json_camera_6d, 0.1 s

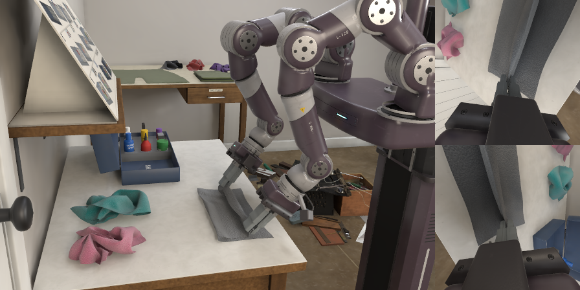R 22 114 1257, -61 79 2, -74 -56 -38, 3. L 83 200 1041, -66 71 25, 72 49 49, 8. Base. Camera 574, 3 -94 -35
{"right": {"position": [0.022, 0.114, 1.257], "rotation": [0.294, 0.245, -0.924, -0.739, -0.555, -0.382], "gripper": 0.003}, "left": {"position": [0.083, 0.200, 1.041], "rotation": [-0.221, -0.506, 0.834, 0.718, 0.494, 0.491], "gripper": 0.008}, "base": [0.000, 0.000, 0.000]}

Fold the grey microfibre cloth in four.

{"right": {"position": [0.027, 0.117, 1.261], "rotation": [0.295, 0.237, -0.926, -0.732, -0.567, -0.378], "gripper": 0.005}, "left": {"position": [0.087, 0.201, 1.043], "rotation": [-0.220, -0.506, 0.834, 0.713, 0.500, 0.492], "gripper": 0.004}, "base": [0.000, 0.000, 0.000]}
